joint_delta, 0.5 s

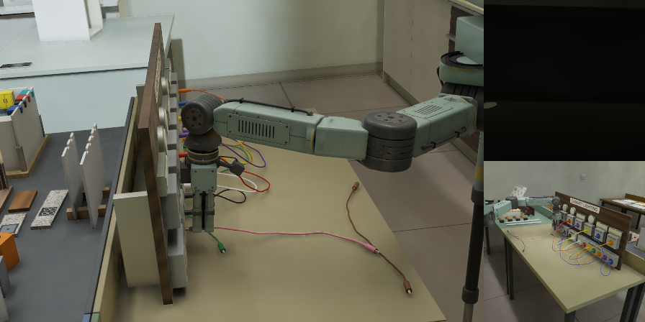R joints -49 96 86 79 -92 -90 -32, 836 95 64, 10 0 -100, 2 -100 0, 11. Torso joints 619. Base. Camera 813 1271 723, -5 -91 -41, -99 9 -7

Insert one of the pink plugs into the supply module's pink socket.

R495495496511525531496489 B500500500
